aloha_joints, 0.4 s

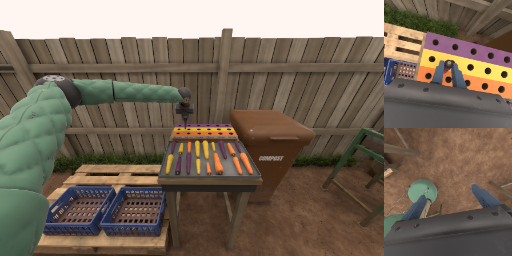R joints 34 126 -26 124 122 -85 13, 426 -605 294, 0 0 -100, 0 -100 0, 110. L joints 111 40 -112 93 -101 68 -113, 943 236 146, 46 10 -88, 20 -98 0, 19. Torso joints 510. Base. Head 12 27. Camera 148 17 499, 87 19 -46, 21 -98 0
[1.937, 0.697, -1.963, 1.617, -1.760, 1.186, -1.964, 0.18, 0.601, 2.200, -0.453, 2.156, 2.125, -1.479, 0.235, 1.00, 0.510, 0.000, 0.000, 0.000, 0.213, 0.473]

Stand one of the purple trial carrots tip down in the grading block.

[1.925, 0.753, -2.010, 1.625, -2.106, 1.026, -1.842, 0.13, 0.601, 2.200, -0.455, 2.157, 2.123, -1.477, 0.235, 1.00, 0.511, 0.000, 0.000, 0.000, 0.212, 0.473]
